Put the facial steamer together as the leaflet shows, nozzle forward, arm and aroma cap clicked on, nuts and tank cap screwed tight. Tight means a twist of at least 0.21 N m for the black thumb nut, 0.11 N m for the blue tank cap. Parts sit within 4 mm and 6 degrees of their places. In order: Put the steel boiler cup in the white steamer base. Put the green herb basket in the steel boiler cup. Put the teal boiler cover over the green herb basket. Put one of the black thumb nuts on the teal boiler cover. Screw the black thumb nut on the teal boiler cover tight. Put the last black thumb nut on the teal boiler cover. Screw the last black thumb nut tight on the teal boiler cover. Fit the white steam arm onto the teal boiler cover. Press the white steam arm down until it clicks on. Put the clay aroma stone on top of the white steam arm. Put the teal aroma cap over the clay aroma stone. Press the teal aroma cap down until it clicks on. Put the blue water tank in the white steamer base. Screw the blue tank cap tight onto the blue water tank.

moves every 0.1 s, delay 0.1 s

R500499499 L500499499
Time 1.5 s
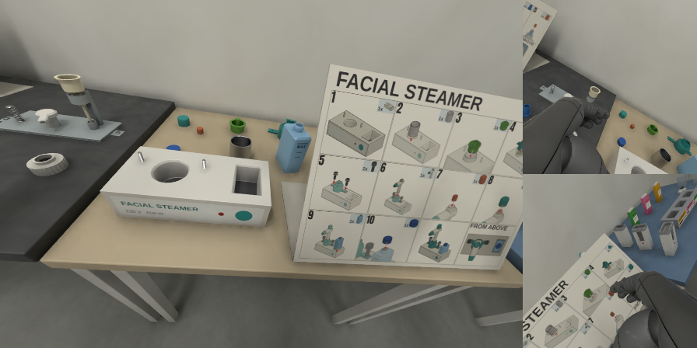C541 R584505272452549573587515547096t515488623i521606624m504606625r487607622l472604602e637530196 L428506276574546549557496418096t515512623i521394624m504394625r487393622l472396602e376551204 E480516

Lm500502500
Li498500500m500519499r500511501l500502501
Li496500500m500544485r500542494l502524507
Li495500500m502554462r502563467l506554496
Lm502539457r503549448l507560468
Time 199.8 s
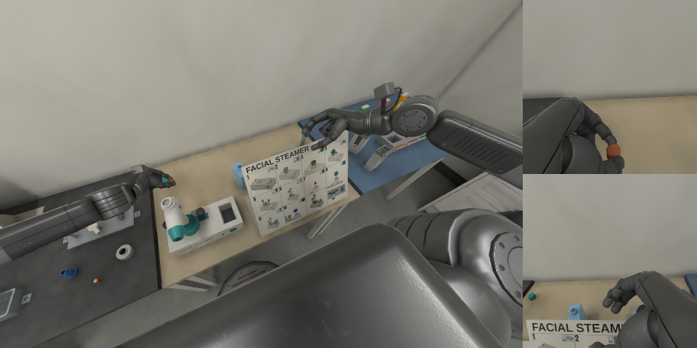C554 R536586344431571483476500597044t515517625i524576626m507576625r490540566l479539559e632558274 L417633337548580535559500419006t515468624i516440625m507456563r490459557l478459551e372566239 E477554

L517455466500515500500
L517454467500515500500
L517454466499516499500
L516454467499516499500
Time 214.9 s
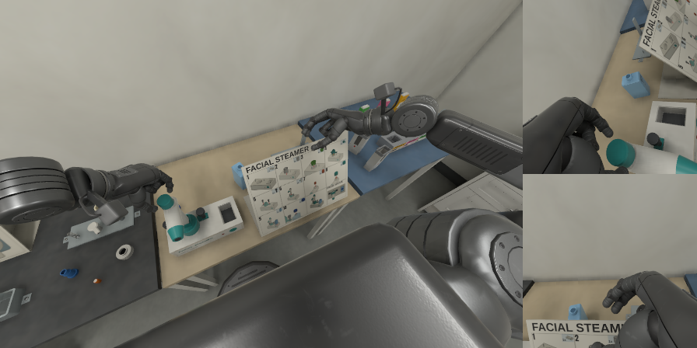C554 R536586344431571483476500597044t515517625i524576626m507576625r490540566l479539559e631558274 L438598302499600500464500407026t515482624i515425626m507457571r490459562l478461557e371529229 E477554

L499500500m500500502r500500502
Lr500500502l501500502
hold
Lt500495500i500506500r500501502
Lt500489500i500512500r500501501
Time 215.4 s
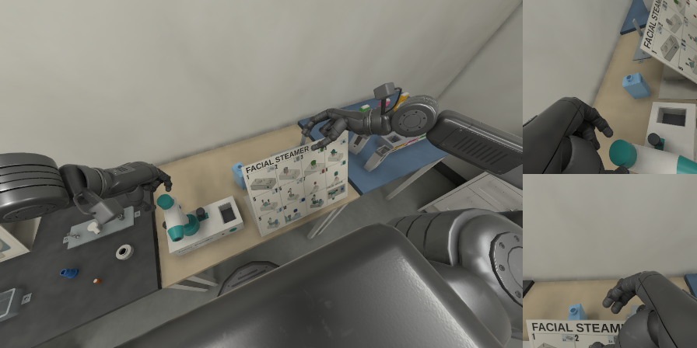C554 R536586344431571483476500597044t515517625i524576626m507576625r490540566l479539559e631558274 L438597302499600500463500407026t515482624i515425626m506457574r490459565l479461560e371529229 E477554

Lt499488500i500513500
Lt500489500i501512500
L499501500t500494500i501507500
hold
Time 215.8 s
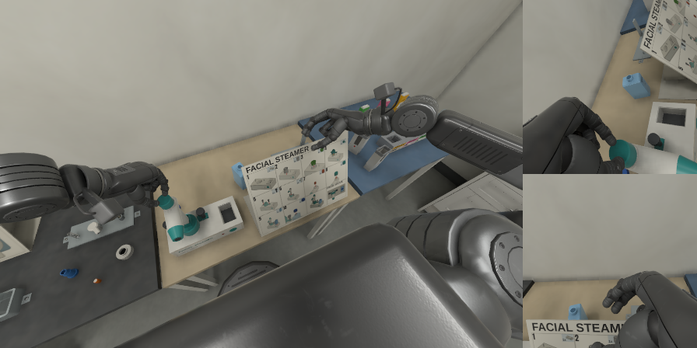C554 R536586344431571483476500597044t515517625i524576626m507576625r490540566l479539559e631558274 L438597302499600500463500407005t515468624i516440626m506457574r490460566l479461560e371529229 E477554

Lt500501500i500502499
Lt500492498i501509497m500500499r500500499l500500499
L499501500t500498500i499500500m500499500r501500500l500500499
Lt500495499i500504499m500500499r500500499
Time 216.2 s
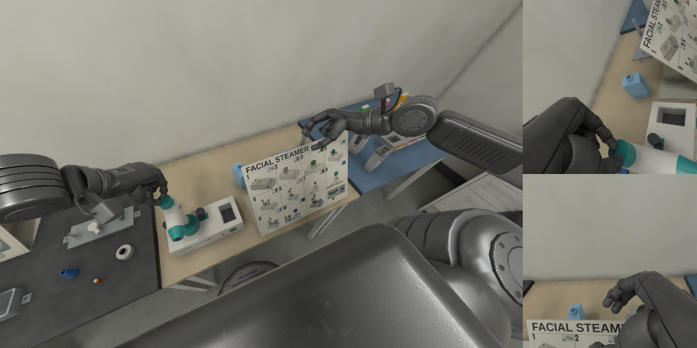C554 R536586344431571483476500597044t515517625i524576626m507576625r490540566l479539559e631558274 L437598302499600500463500407000t515463624i517447624m506456574r490460566l479461559e371529229 E477554

Lt499501501i499495501m500500501r500500501l500500501
Lt500501501l500500501
L499502501
L499505500
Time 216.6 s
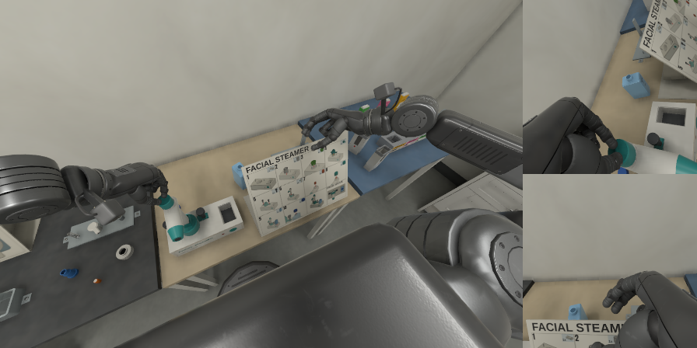C554 R536586344431571483476500597044t515517625i524576626m507576625r490540566l479539559e631558274 L437598302499600500463500407000t515464625i516443625m506456575r490460566l478461560e371529229 E477554

L499509500
L499512500
L499515500
L498518500i500499501
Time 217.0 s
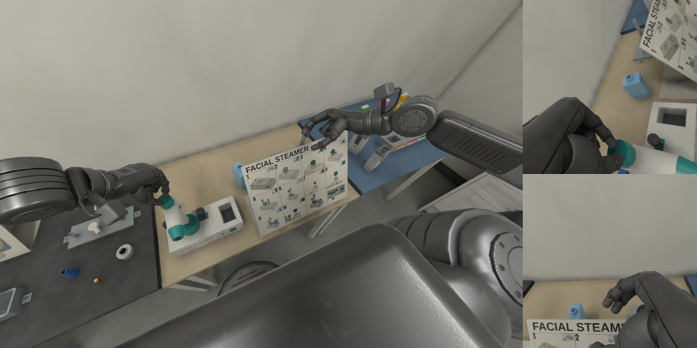C554 R536586344431571483476500597044t515517625i524576626m507576625r490540566l479539559e631558274 L438599302499600501463501407000t514465625i516443625m506456575r490460567l478461560e371530230 E477554

L498519500t501499500
hold
L497520499t501498499i499497501
Lt502498499
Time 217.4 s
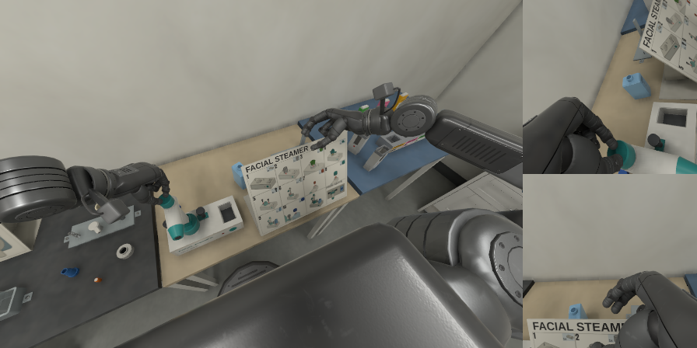C554 R536586345431571483476500597044t515517625i524576626m507576625r490540566l479539559e631558275 L437599303499600501463501407001t514466624i516445625m506456575r490460567l478461560e370530231 E477554

Lt502497499
L497518498t502500499i499492501
L497508498t502506500i498484501
L497499498t502513500i498476501e501496497
L498496499t501517500i498470500
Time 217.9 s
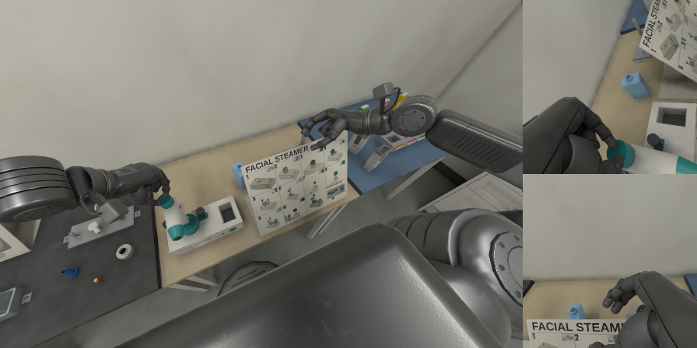C554 R536586344431571483476500597044t515517625i524576626m507576625r490540566l479539559e631558275 L437599302499600500464500407006t516470624i516441624m506456575r490460567l478461560e371530230 E477554

L499496500t499511500i499476499
L500497499t499504501i500498500
Li500508501
L499498500t500499500i501509501
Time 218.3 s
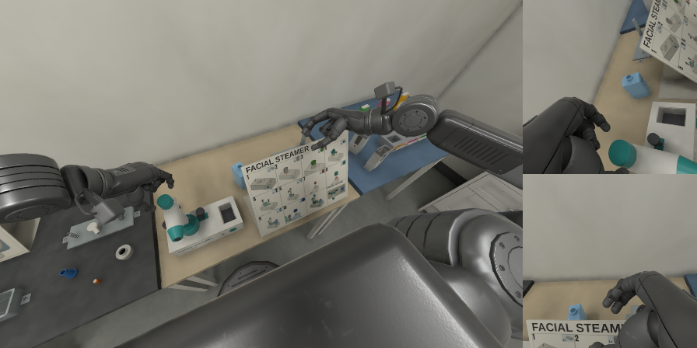C554 R536586344431571483476500597044t515517625i524576626m507576625r490540566l479539559e631558274 L438597302499600500463500407031t515483624i514417625m506456575r490460567l478461560e371529229 E477554

hold
hold
Li500501500
L499505500
L499511499
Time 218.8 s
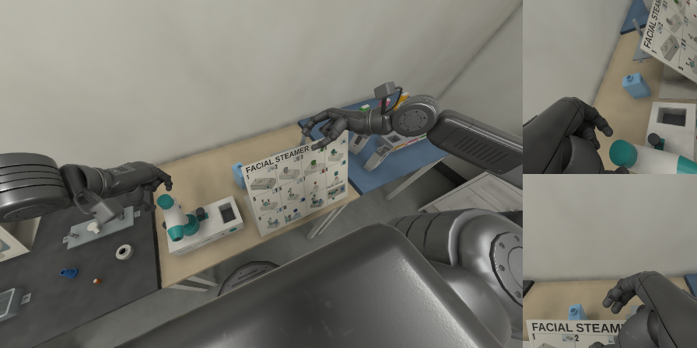C554 R536586344431571483476500597044t515517625i524576626m507576625r490540566l479539559e631558274 L438597302499600500463500407027t515482624i515424625m506456575r490460567l478461560e371528229 E477554

L500513499
L499511500
L499507501
hold
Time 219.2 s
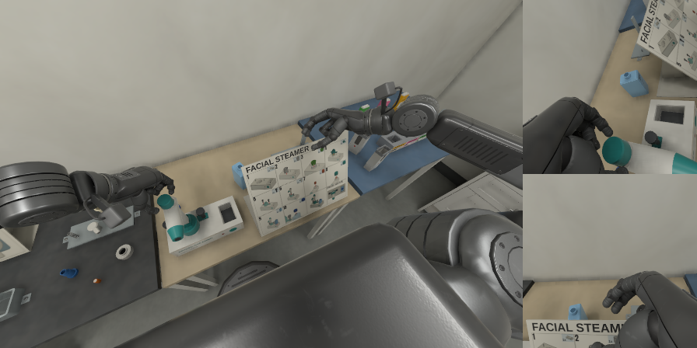C554 R536586344431571483476500597044t515517625i524576626m507576625r490540566l479539559e631558274 L438602301499600500463500407027t515482624i515424625m506456575r490460567l478461560e371531230 E477554

hold
hold
Lt500496500i500505500
L499500500500501500500
Lt500496500i500505500
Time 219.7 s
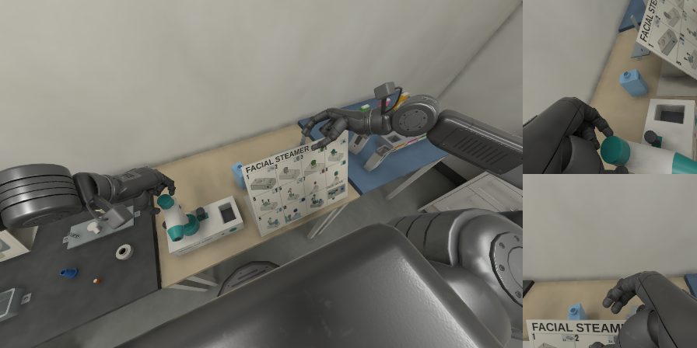C554 R536586344431571483476500597044t515517625i524576626m507576625r490540566l479539559e631558274 L438602302499600500463500407022t515479624i515427625m506456575r490460567l478461560e371531230 E477554

L499500500500499500500t500496500i500505500
L499500500500499500500i499500500
L499500500500501500500t500496500i500499500
L499500500500501499500t500496500
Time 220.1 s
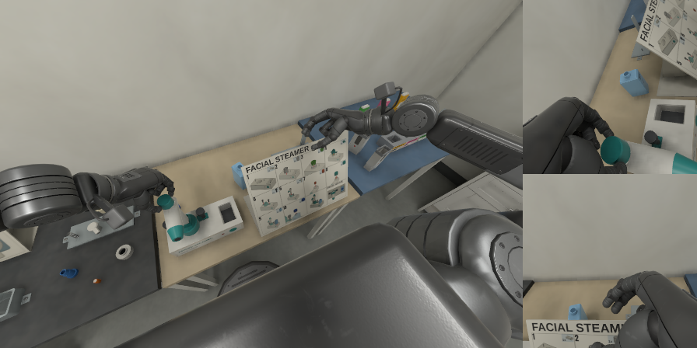C554 R536586344431571483476500597044t515517625i524576626m507576625r490540566l479539559e631558274 L438603302499600500463500407019t516476624i515428626m506456575r490460567l478461560e371531230 E477554

L499499500500499499500
L499498500t500494498i501510498m500500499r500500499l501500499
L499497500t501486496i502518496m500500497r500500497l501500497
Lt502479493i503524493
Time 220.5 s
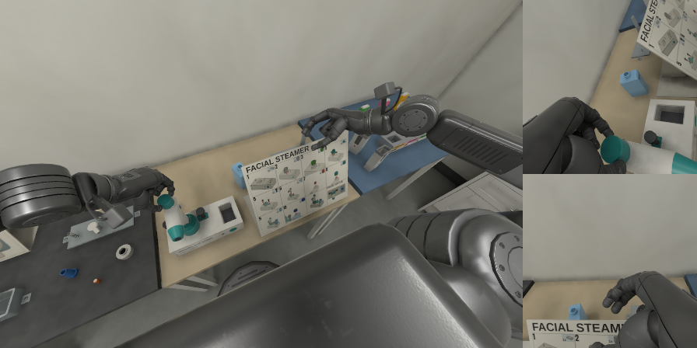C554 R536586344431571483476500597044t515517625i524576626m507576625r490540566l479539559e632558274 L438602302500600500464500407016t516474624i516429626m506456574r490460566l479461559e371532230 E477554

L500497500m500500497r500500497l501500497
Lt501478493m500500497r500500497l501500497
Li502523493m500500497r500500497
Lm500500497r500500497l500500498
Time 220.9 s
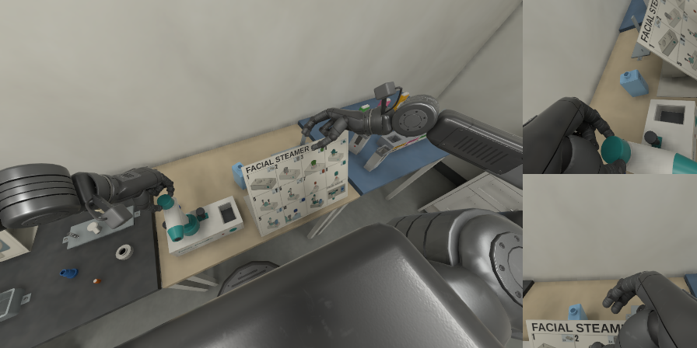C554 R536586344431571483476500597044t515517625i524576626m507576625r490540566l479539559e632558273 L438602302500600500464500407015t516473624i516430625m506456570r490460562l479461555e371531230 E477554

L499499500m500500497r500500497l500500498
hold
Lm500500497r500499498l500499498
hold
L499500500
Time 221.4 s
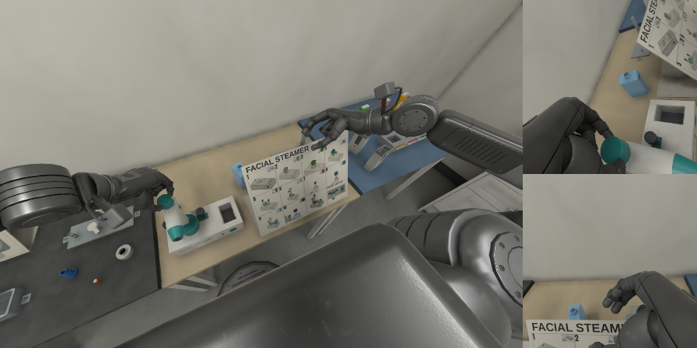C554 R536586344431571483476500597044t515517625i524576626m507576625r490540566l479539559e631558274 L438602302500600500464500407015t515473624i514430625m506456566r491460558l479461553e371532230 E477554

Lm500499498r499499499l500499499
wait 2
L499498500500501500500t501485496i503516496r500499499
L499497500t500495499i501505499r501500500
L499497500500500500500t500501500i500499500m500500501
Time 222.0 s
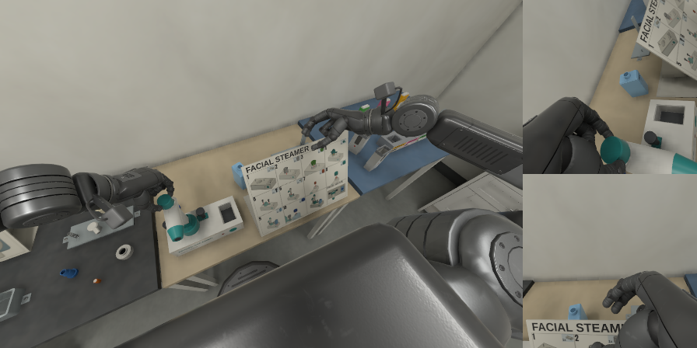C554 R536586344431571483476500597044t515517625i524576626m507576625r490540566l479539559e631558274 L438602302500600500463500407016t515473624i514430625m506455563r490459557l478459551e371532230 E477554

L499497500500499500500t500501500r500501501
L499495500t500502500i500499500
L499492500t500502500i500498500
L499481503499500498500t500507500i500494500m500501502r500500502l500501501
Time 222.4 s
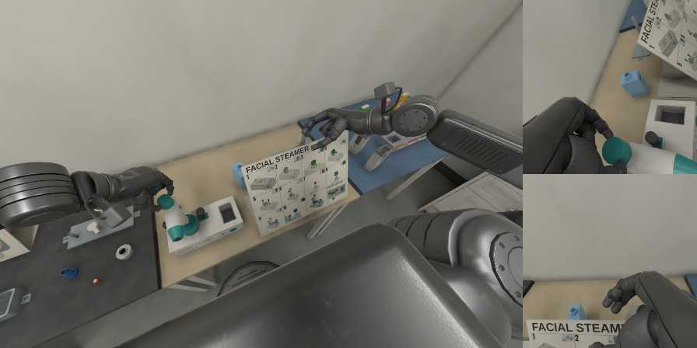C554 R536586344431571483476500597044t515517625i524576626m507576625r490540566l479539559e631558274 L438601302500600500464500407019t515476624i514428625m506455564r490459557l478459551e371531230 E477554

L498471510498499496500t500508500i500493500m500501505l500501504
L497471526496498491500i501496500m500500506r500499504l500501503
L497482539495498487500m500500506r500500504l501501505
L497508541495498486500m500500505r500500502e504507525
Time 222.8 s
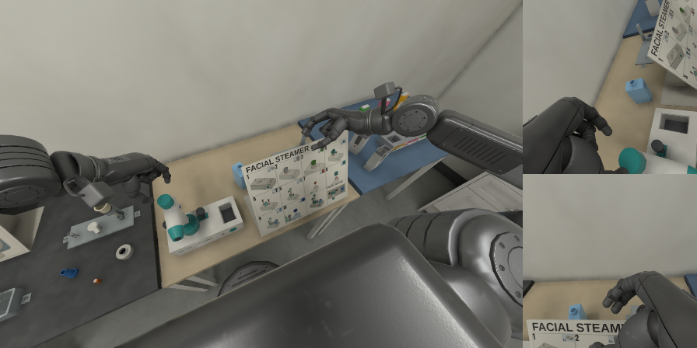C554 R536586344431571483476500597044t515517625i524576626m507576625r490540566l479539559e631558274 L437592306506600497465500406029t515483624i515422626m506456568r490459560l478460554e372527230 E477554

L497532534496499488500t500501500r500500502l500500504e503518527
L497545527497499490500m500500502r500500502l500500502e502525525
L497546522497499492500l500500502
L497537515498499494500r499500502
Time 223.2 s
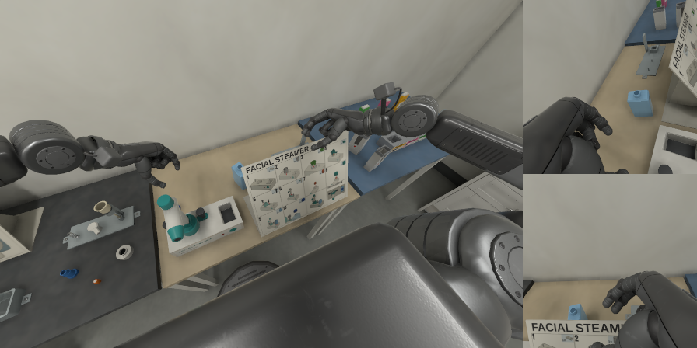C554 R536586344431571483476500597044t515517625i524576626m507576625r490540566l479539559e632558273 L437603322525597491467500406031t515484624i515422626m506456574r490459564l479461559e373536243 E477554

L498527510499499496500
L499514505500499498500
Lr500501501
hold
